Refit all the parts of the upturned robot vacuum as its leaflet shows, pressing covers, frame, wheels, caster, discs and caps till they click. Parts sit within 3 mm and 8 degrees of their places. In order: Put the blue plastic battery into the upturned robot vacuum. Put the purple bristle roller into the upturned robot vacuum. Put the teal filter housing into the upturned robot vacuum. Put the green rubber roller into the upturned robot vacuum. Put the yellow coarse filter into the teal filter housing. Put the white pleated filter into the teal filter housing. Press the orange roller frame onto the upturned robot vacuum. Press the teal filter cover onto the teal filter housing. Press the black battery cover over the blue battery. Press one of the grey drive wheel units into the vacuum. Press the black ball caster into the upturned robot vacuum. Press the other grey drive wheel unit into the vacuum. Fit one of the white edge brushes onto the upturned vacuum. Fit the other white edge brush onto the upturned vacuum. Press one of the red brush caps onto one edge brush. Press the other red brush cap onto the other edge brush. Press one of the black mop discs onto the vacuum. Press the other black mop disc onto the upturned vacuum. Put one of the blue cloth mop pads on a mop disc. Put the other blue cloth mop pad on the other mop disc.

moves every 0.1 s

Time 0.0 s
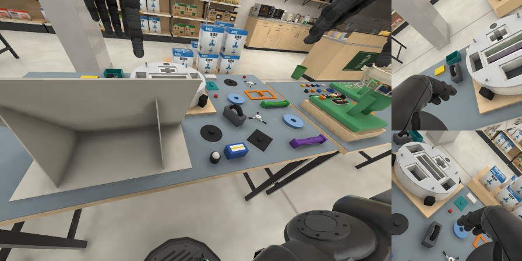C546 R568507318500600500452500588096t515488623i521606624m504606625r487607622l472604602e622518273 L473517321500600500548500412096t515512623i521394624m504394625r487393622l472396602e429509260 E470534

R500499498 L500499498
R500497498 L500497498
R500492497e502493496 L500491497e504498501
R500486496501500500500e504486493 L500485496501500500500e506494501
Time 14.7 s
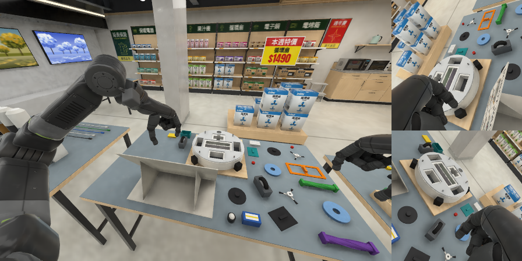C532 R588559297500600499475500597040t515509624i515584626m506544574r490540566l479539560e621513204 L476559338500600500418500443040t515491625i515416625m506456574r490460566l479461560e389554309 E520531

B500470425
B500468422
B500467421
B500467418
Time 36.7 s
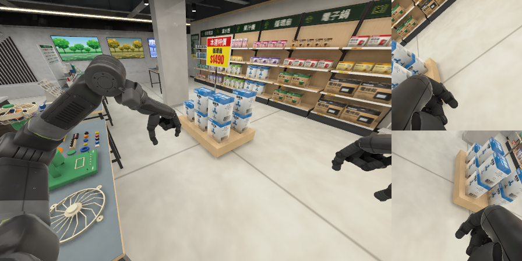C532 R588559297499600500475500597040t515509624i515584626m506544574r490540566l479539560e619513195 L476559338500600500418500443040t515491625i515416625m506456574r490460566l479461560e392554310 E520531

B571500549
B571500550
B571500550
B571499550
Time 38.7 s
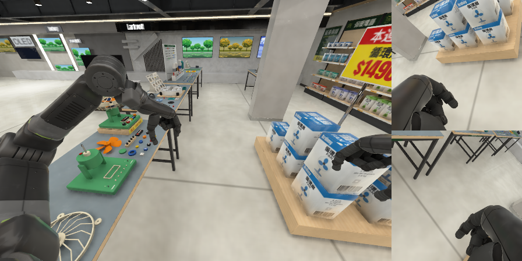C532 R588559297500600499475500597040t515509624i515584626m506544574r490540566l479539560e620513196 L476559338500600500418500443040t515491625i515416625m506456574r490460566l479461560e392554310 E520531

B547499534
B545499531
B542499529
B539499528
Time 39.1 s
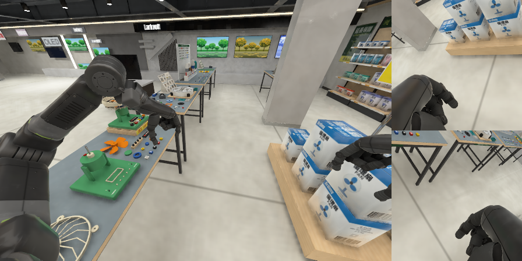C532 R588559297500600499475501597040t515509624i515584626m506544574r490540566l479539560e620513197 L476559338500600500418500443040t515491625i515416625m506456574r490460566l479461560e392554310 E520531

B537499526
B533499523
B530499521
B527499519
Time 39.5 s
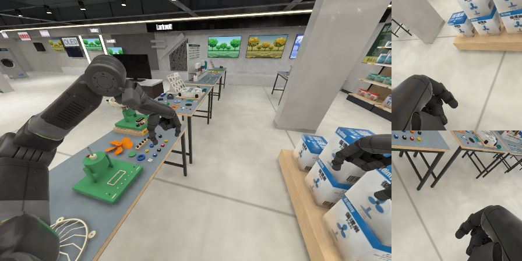C532 R588559297500600499475501597040t515509624i515584626m506544574r490540566l479539560e621513198 L476559338500600500418500443040t515491625i515416625m506456574r490460566l479461560e392554310 E520531

B524499517
B521500514
B518500512
B514499510
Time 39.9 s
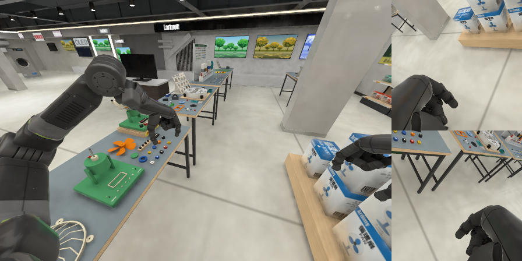C532 R588559297500600499475501597040t515509624i515584626m506544574r490540566l479539560e621513199 L476559338500600500418500443040t515491625i515416625m506456574r490460566l479461560e392554311 E520531

B511499508
B508500505
B504500503
hold
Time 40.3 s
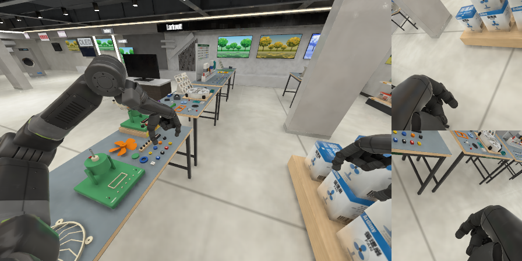C532 R588559297500600499475501597040t515509624i515584626m506544574r490540566l479539560e621513200 L476559338500600500418499443040t515491625i515416625m506456574r490460566l479461560e392554311 E520531

B503500500
B506500500
B510500500
B513500500
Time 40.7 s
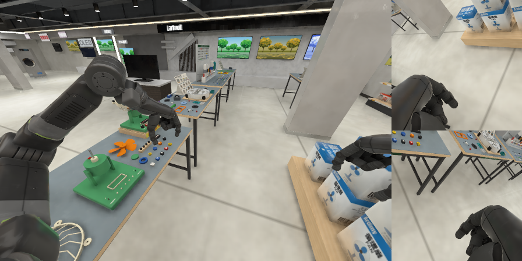C532 R588559297500600500475500597040t515509624i515584626m506544574r490540566l479539560e622513201 L476559338500600500418500443040t515491625i515416625m506456574r490460566l479461560e392554312 E520531

B517500500
B520500500
B524500500
B527500500
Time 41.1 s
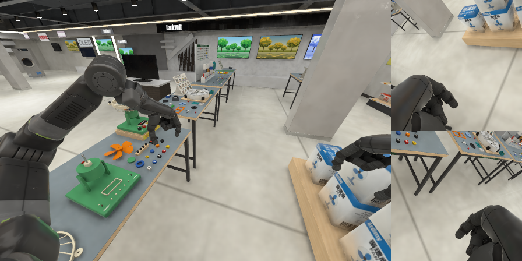C532 R588559297500600500475500597040t515509624i515584626m506544574r490540566l479539560e621513199 L476559338500600500418500443040t515491625i515416625m506456574r490460566l479461560e392554311 E520531

B530500500
B533500500
B536499500
B539499500
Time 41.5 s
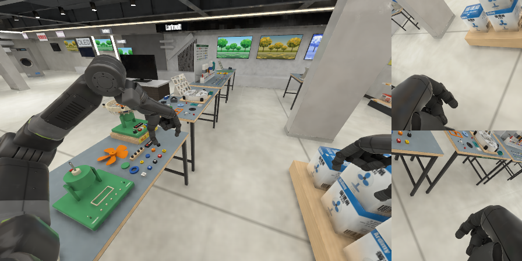C532 R588559297500600500475500597040t515509624i515584626m506544574r490540566l479539560e621513199 L476559338500600500418500443040t515491625i515416625m506456574r490460566l479461560e392554310 E520531

B543500500
B545500500
B548500500
B550500500
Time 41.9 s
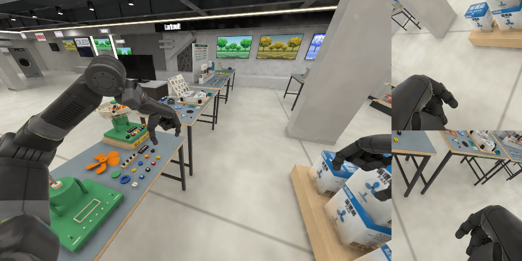C532 R588559297500600500475500597040t515509624i515584626m506544574r490540566l479539560e621513198 L476559338500600500418500443040t515491625i515416625m506456574r490460566l479461560e391554309 E520531

B553500500
B555499500
B557499500
B558500500
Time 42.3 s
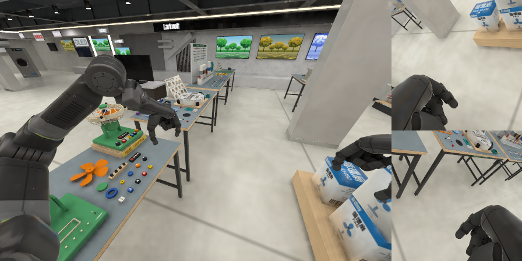C532 R588559297500600500475500597040t515509624i515584626m506544574r490540566l479539560e621513198 L476559338500600500418500443040t515491625i515416625m506456574r490460566l479461560e391554309 E520531

B561500499
B562500499
B564500500
B565499501
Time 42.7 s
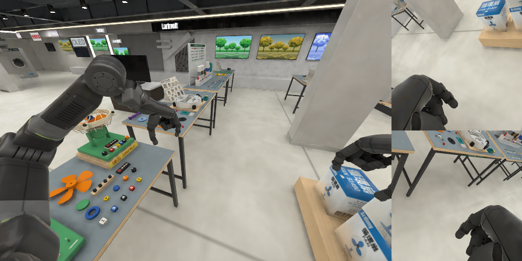C532 R588559297500600500475500597040t515509624i515584626m506544574r490540566l479539560e621513197 L476559338500600500418500443040t515491625i515416625m506456574r490460566l479461560e391554308 E520531

B567499500
B568500500
B570500500
B569499500
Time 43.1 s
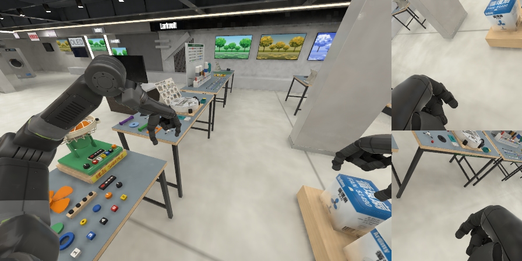C532 R588559297500600500475500597040t515509624i515584626m506544574r490540566l479539560e620513197 L476559338500600500418500443040t515491625i515416625m506456574r490460566l479461560e391554308 E520531

B570499500
B570500500
B571500500
B571500500
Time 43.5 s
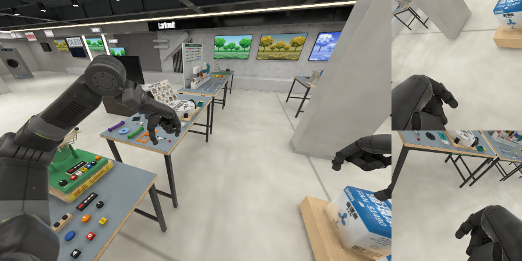C532 R588559297500600500475500597040t515509624i515584626m506544574r490540566l479539560e620513197 L476559338500600500418500443040t515491625i515416625m506456574r490460566l479461560e391554308 E520531

B571500500
B570499500
B570499500
B570500500
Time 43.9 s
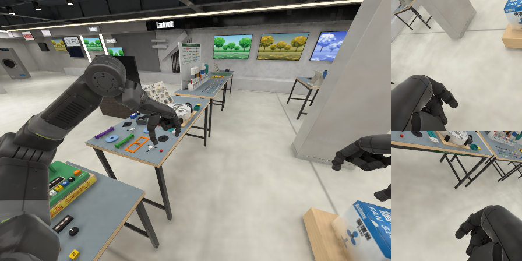C532 R588559297500600500475500597040t515509624i515584626m506544574r490540566l479539560e620513197 L476559338500600500418500443040t515491625i515416625m506456574r490460566l479461560e391554308 E520531

B569500499
B567499499
B565499500
B565500501
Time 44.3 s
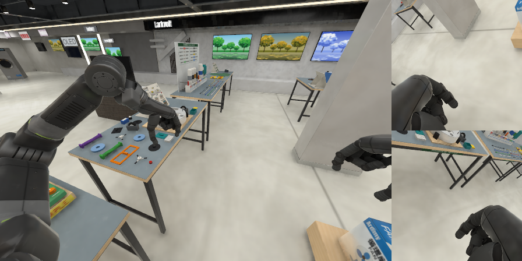C532 R588559297500600499475500597040t515509624i515584626m506544574r490540566l479539560e620513197 L476559338500600500418500443040t515491625i515416625m506456574r490460566l479461560e391554308 E520531

B563500500
B562500500
B560500500
B558500500
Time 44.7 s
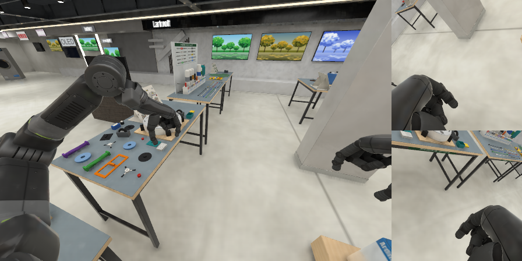C532 R588559297500600499475500597040t515509624i515584626m506544574r490540566l479539560e621513197 L476559338500600500418500443040t515491625i515416625m506456574r490460566l479461560e391554308 E520531

B555499500
B554499500
B551500500
B549500500
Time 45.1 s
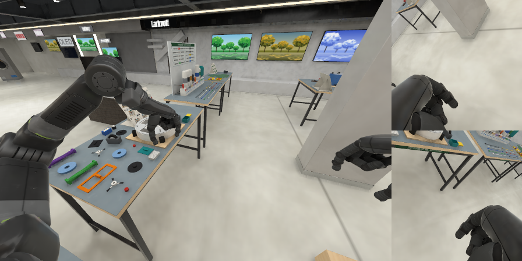C532 R588559297500600499475500597040t515509624i515584626m506544574r490540566l479539560e620513198 L476559338500600500418500443040t515491625i515416625m506456574r490460566l479461560e391554309 E520531

B546500500
B543500500
B540500500
B537499500
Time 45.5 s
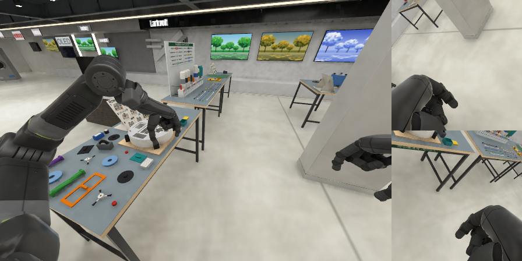C532 R588559297500600499475501597040t515509624i515584626m506544574r490540566l479539560e621513198 L476559338500600500418500443040t515491625i515416625m506456574r490460566l479461560e391554309 E520531

B534499500
B531500500
B528500500
B525500500
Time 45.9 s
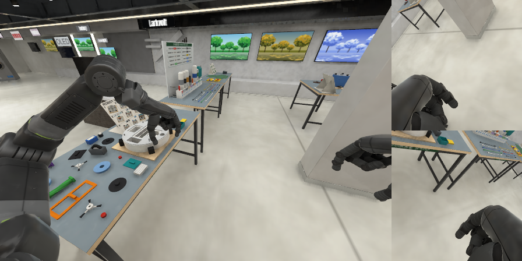C532 R588559297500600499475501597040t515509624i515584626m506544574r490540566l479539560e621513199 L476559338500600500418499443040t515491625i515416625m506456574r490460566l479461560e392554310 E520531

B522500500
B519500500
B515500500
B511500500
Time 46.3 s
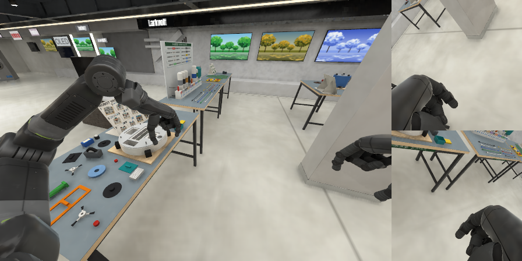C532 R588559297500600499475501597040t515509624i515584626m506544574r490540566l479539560e621513199 L476559338500600500418499443040t515491625i515416625m506456574r490460566l479461560e392554310 E520531

B507500500
B504500500
B502500501
B504500505
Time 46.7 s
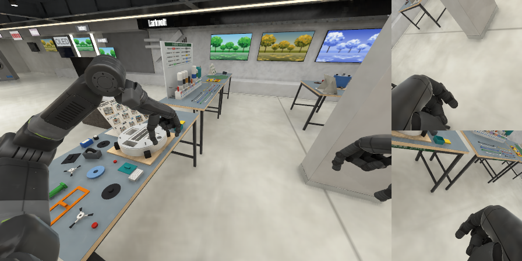C532 R588559297500600500475500597040t515509624i515584626m506544574r490540566l479539560e622513200 L476559338500600500418500443040t515491625i515416625m506456574r490460566l479461560e392554312 E520531

B509499512
B514499519
B519499526
B523499532
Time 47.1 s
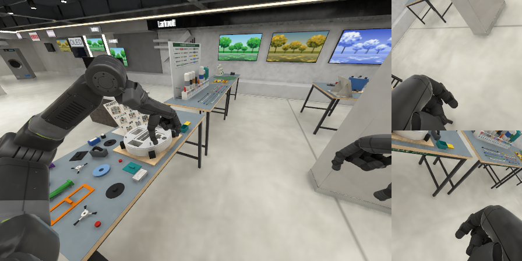C532 R588559297500600500475500597040t515509624i515584626m506544574r490540566l479539560e621513199 L476559339500600500418500443040t515491625i515416625m506456574r490460566l479461560e393554312 E520531

B528499539
B532500545
B537500551
B540499555
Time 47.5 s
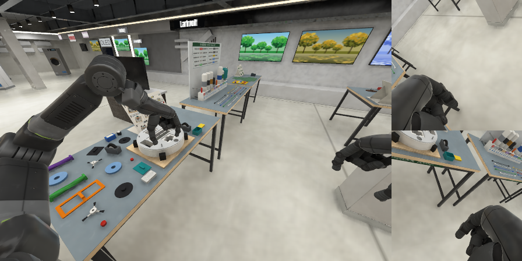C532 R588559297500600500475500597040t515509624i515584626m506544574r490540566l479539560e620513197 L476559338500600500418500443040t515491625i515416625m506456574r490460566l479461560e393554312 E520531

B544499561
B547500567
B549500570
B553500573
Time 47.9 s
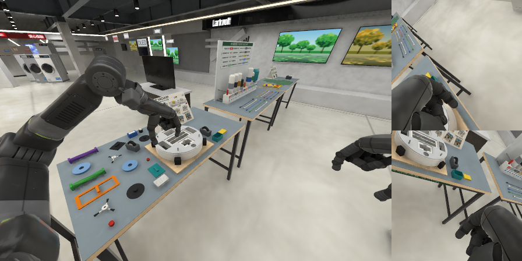C532 R588559297500600500475500597040t515509624i515584626m506544574r490540566l479539560e619513195 L476559338500600500418500443040t515491625i515416625m506456574r490460566l479461560e393554312 E520531

B556500577
B557501580
B558501582
B559501583
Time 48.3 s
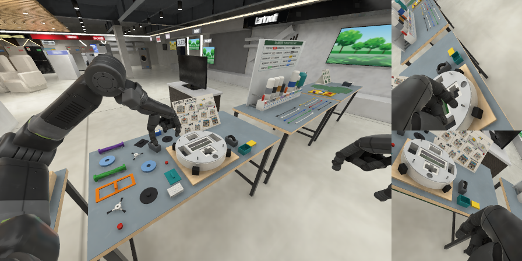C532 R588559297499600500475500597040t515509624i515584626m506544574r490540566l479539560e619513194 L476559338500600500418500443040t515491625i515416625m506456574r490460566l479461560e393554312 E520531

B561500585
B560500584
B561501585
B560501584
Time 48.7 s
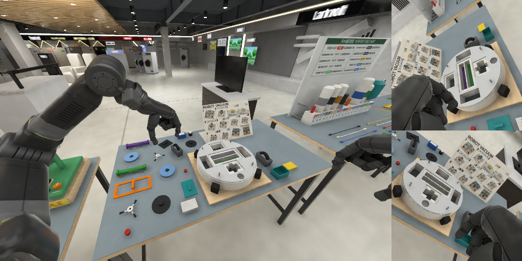C532 R588559297499600500475500597040t515509624i515584626m506544574r490540566l479539560e619513194 L476559338500600500418500443040t515491625i515416625m506456574r490460566l479461560e393554312 E520531

B559501582
B558501581
B557500579
B554500576
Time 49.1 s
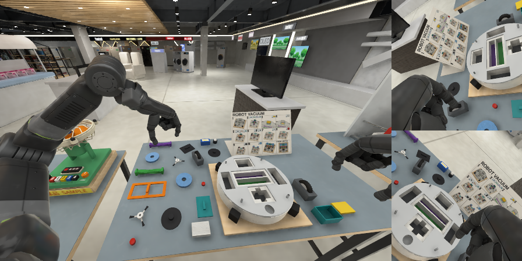C532 R588559297500600499475501597040t515509624i515584626m506544574r490540566l479539560e619513194 L476559338500600500418500443040t515491625i515416625m506456574r490460566l479461560e393554312 E520531

B552500572
B549500569
B546500565
B543500560
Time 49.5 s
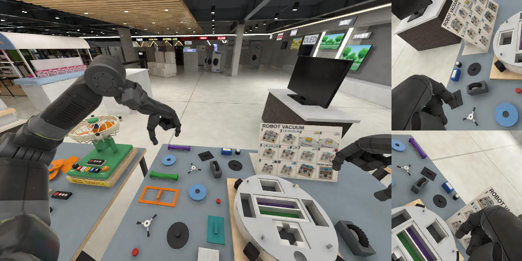C532 R588559297500600499475501597040t515509624i515584626m506544574r490540566l479539560e620513195 L476559338500600500418500443040t515491625i515416625m506456574r490460566l479461560e393554311 E520531

B539499555
B534499548
B531499543
B527499537
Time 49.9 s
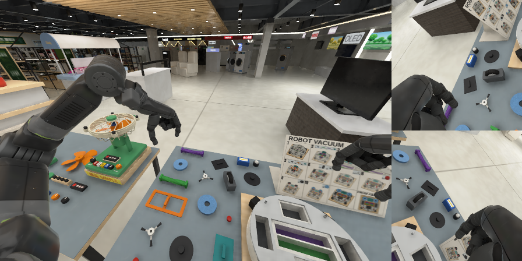C532 R588559296500600499475501597040t515509624i515584626m506544574r490540566l479539560e620513197 L476559338500600500418500443040t515491625i515416625m506456574r490460566l479461560e392554311 E520531

B522499531
B517500524
B512500517
B507500510
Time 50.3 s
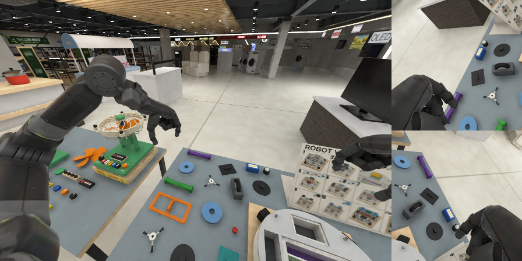C532 R588559296500600499475501597040t515509624i515584626m506544574r490540566l479539560e621513199 L476559338500600500418499443040t515491625i515416625m506456574r490460566l479461560e392554311 E520531

hold
hold
hold
hold
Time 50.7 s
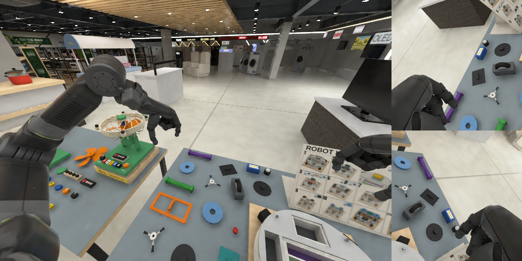C532 R588559297500600500475500597040t515509624i515584626m506544574r490540566l479539560e622513201 L476559338500600500418500443040t515491625i515416625m506456574r490460566l479461560e392554312 E520531

hold
hold
E490505
E465516
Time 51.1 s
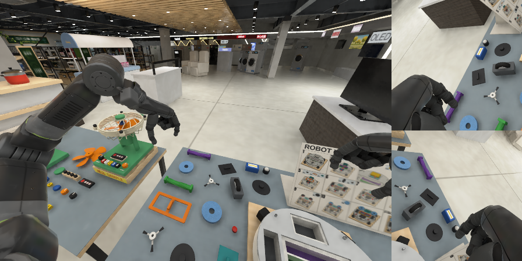C532 R587559299500600499473500596040t515509624i515584626m506544574r490540566l479539560e622513203 L473559338500600500419500441040t515491625i515416625m506456574r490460566l479461560e390554309 E519532

E433531
E407542
E398546
E411540
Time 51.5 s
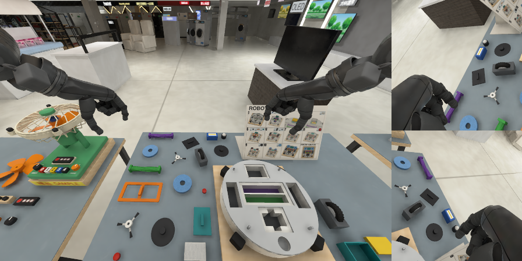C542 R555555328500600499440500580040t515509624i515584626m506544574r490540566l479539560e623510252 L435556322500600500446500416040t515491625i515416625m506456574r490460566l479461560e368550266 E497542

E441527
hold
hold
hold
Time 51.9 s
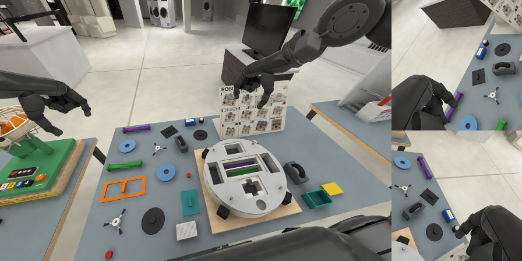C546 R540554336500600499428500570040t515509624i515584626m506544574r490540566l479539560e618508271 L422554313500600500459500409040t515491625i515416625m506456574r490460566l479461560e365549247 E489546

hold
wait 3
R500504500e500506501 L500504500e501511505
R500513501e501515502 L500513501e502525511
R500521501e501523503 L500521501e503535514
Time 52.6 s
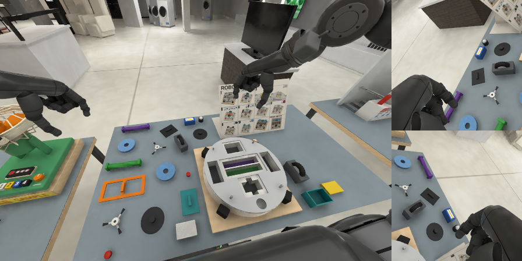C546 R540554336500600499428500570040t515509624i515584626m506544574r490540566l479539560e618509271 L422554312500600500460500409040t515491625i515416625m506456574r490460566l479461560e365551248 E489546

R500523501e501525503 L500523501e502536513
R500520500e501525502 L500521500e502533513
R500513499e501519501 L500514499e503526512
Re501509500 Le503514510
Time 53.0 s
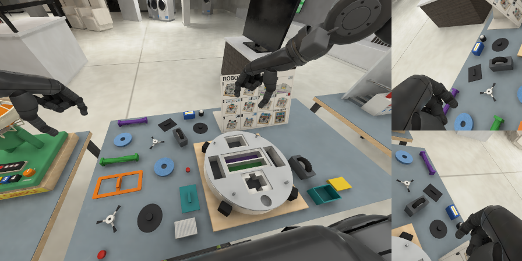C548 R540554333500600499428500570040t515509624i515584626m506544574r490540566l479539560e620509269 L422554309500600500460500409040t515491625i515416625m506456574r490460566l479461560e367556250 E489546

hold
L500499499
hold
hold
